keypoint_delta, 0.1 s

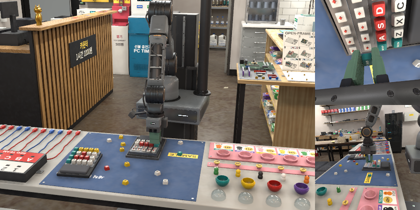R -6 586 1334, 0 100 0, 19 0 98, 17. Base. Camera 651, 0 31 95, 100 0 0

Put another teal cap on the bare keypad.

R499513500501501504499501495 B500500500
